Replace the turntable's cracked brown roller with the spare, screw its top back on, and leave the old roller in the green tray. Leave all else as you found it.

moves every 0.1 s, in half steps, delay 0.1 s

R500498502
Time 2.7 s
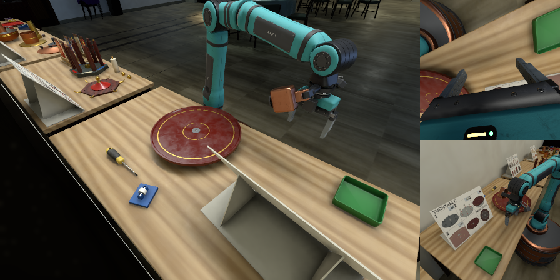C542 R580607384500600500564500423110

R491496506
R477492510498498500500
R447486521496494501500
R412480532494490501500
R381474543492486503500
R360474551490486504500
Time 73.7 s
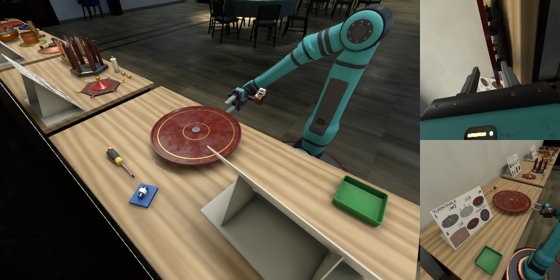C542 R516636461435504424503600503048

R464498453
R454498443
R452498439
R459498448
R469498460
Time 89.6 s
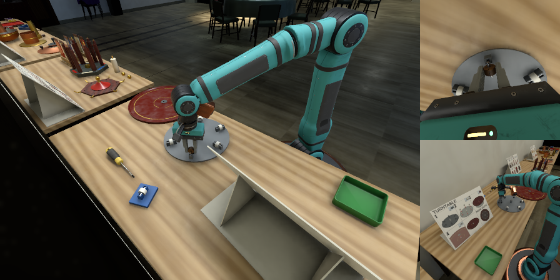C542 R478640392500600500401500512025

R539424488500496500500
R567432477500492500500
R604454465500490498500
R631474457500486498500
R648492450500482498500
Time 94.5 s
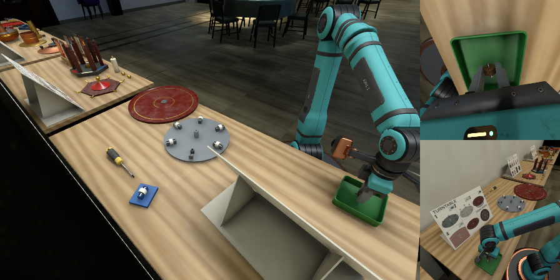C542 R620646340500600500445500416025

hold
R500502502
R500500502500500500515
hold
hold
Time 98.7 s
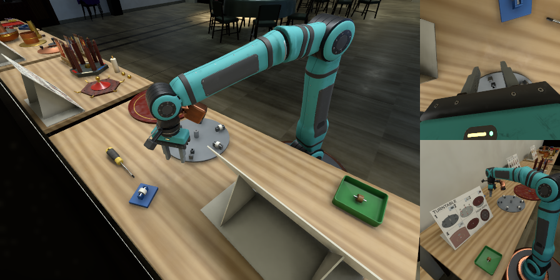C542 R465629367501600500404501528046

R381526404498498502500
R391528404
R414528419
R439524439498498502500
R465514461
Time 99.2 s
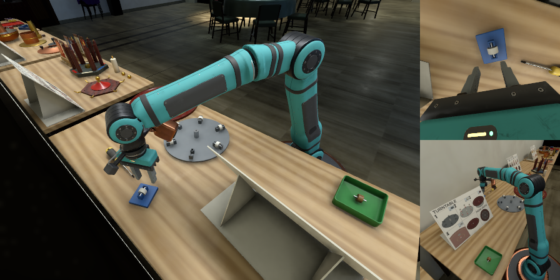C542 R443634350501600500404501527046

R484506478
hold
hold
R500498500
hold
hold
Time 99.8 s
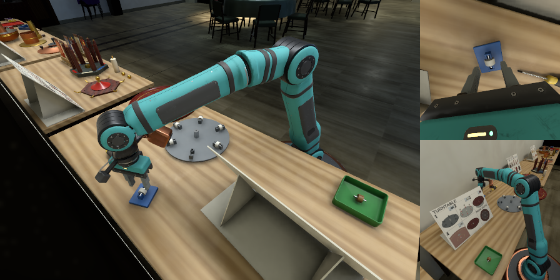C542 R440636346500600500403500526046

R502498500
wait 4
R504496497
hold
hold
R504496499
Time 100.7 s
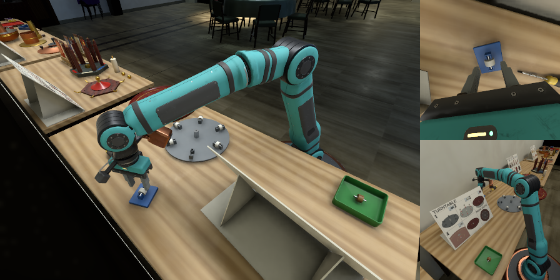C542 R440636346500600500403500526046

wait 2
R502504500
R502516500
R502534500
R502548500
R502548500
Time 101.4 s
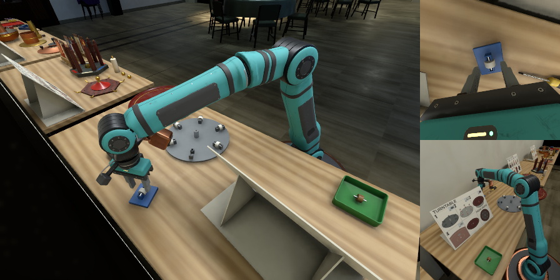C542 R440639346500600500403500526046

R502538500
R502522500
hold
hold
R502498500500500500474
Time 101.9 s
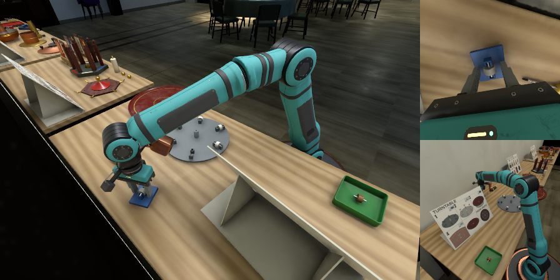C542 R440646346500600500403500526046

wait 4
R504498499500500500494
hold
hold
hold
R502490500
R502480500
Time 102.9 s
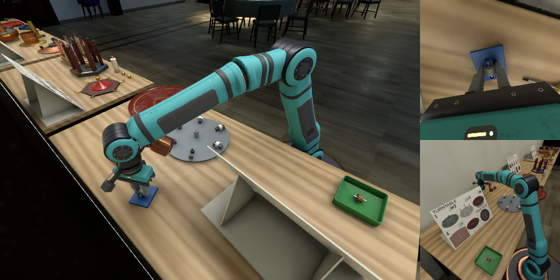C542 R440646346501600500403501526025

R502460500
R502440502
R505426503
R509422509
R525430526502496500500
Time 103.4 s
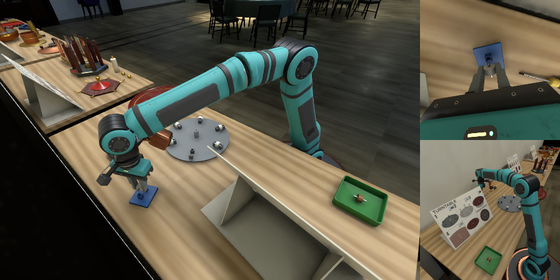C542 R440637346501600500403501526025

R544444550502494500500
R567468578502490500500
R585494600500488498500
R597514614500488498500
R601526621500488498500
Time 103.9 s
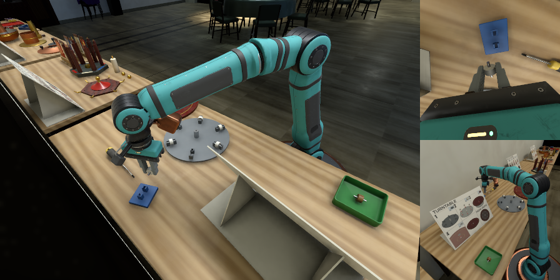C542 R450630358501600500402501521025

R605532623502488500500
R603534623502488500500
R602534619500490502500
R595532612500492502500
R577524589500494502500
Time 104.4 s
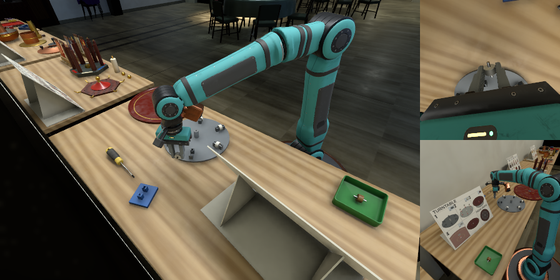C542 R469637381501600499401501514025

R555516564
R532508537
R517504519
hold
hold
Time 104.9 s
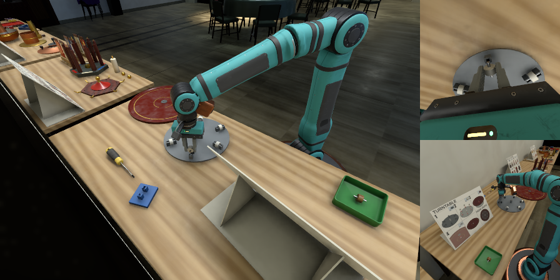C542 R478640391500600500401500511025

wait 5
R504502499
R504506499
R504512499500498500500
R502516500
R502520500
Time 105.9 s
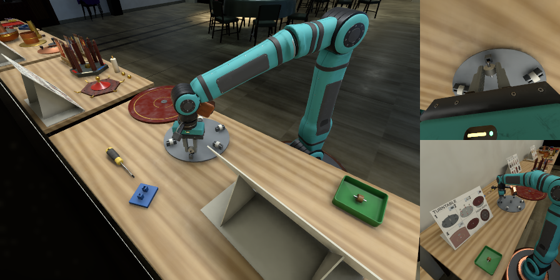C542 R478641391500600500401500511025

R502520502
R502518502
R502514502
R502508500
hold
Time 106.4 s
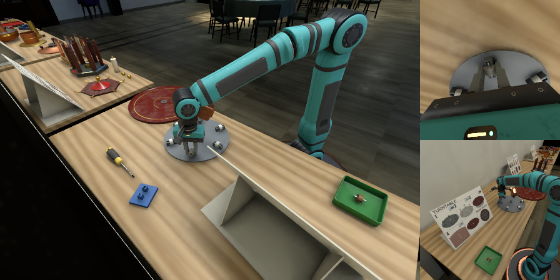C542 R478645392501600500401501511025

hold
hold
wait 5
R502498500500500502517
hold
hold
